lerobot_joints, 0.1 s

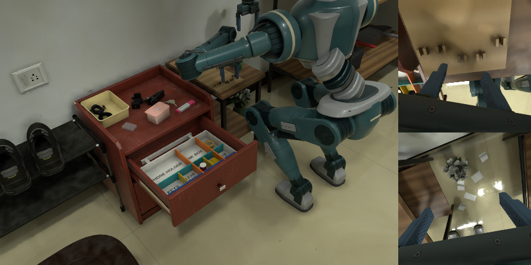R joints 91 15 -98 53 -84 85 -143, 604 -130 598, -1 0 -100, -1 -100 0, 110. L joints 60 61 -74 132 75 -92 54, 314 215 541, -6 -1 -100, -26 -97 2, 57. Torso joints 51. Base. Camera -805 1071 1386, 66 -40 -64, -56 -83 -7
{"right_j1.pos": 91.4, "right_j2.pos": 15.5, "right_j3.pos": -98.0, "right_j4.pos": 52.8, "right_j5.pos": -84.3, "right_j6.pos": 85.2, "right_j7.pos": -142.8, "right_grip.pos": 100, "left_j1.pos": 60.3, "left_j2.pos": 60.6, "left_j3.pos": -74.5, "left_j4.pos": 131.6, "left_j5.pos": 75.5, "left_j6.pos": -92.2, "left_j7.pos": 54.0, "left_grip.pos": 52, "t1.pos": 51.4, "forward.pos": 0.0, "left.pos": 0.0, "turn_left.pos": 0.0}

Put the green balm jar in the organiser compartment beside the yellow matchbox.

{"right_j1.pos": 91.4, "right_j2.pos": 15.5, "right_j3.pos": -98.0, "right_j4.pos": 52.8, "right_j5.pos": -84.3, "right_j6.pos": 85.2, "right_j7.pos": -142.8, "right_grip.pos": 100, "left_j1.pos": 64.0, "left_j2.pos": 47.6, "left_j3.pos": -74.3, "left_j4.pos": 123.7, "left_j5.pos": 75.2, "left_j6.pos": -96.4, "left_j7.pos": 54.1, "left_grip.pos": 52, "t1.pos": 51.5, "forward.pos": 0.1, "left.pos": 0.0, "turn_left.pos": 0.0}
